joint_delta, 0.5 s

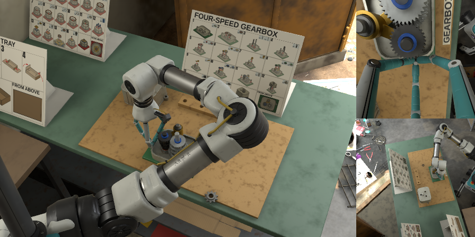R joints 16 117 1 120 -67 77 106, 438 -356 61, 0 0 -100, -21 98 0, 5, tips 0 -9 199, 8 5 199, -8 5 199. Torso joints 144. Base. Camera -397 -289 1157, 63 -13 -77, -27 -96 -7

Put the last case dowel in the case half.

R500500500500500500500507t500496500i503502501m497502500 B500500500
